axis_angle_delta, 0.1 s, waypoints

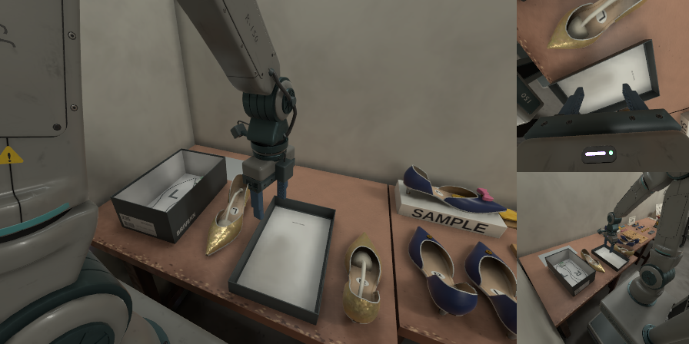R 418 -70 124, 3 -4 -100, 97 -24 4, 72. Base. Camera 43 -219 449, 77 37 -52, 44 -90 1

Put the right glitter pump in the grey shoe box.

position: -1.8 -4.3 -0.2; rotation: 0.04 0.03 -1.00 15.5
base: 0.0 0.0 0.0
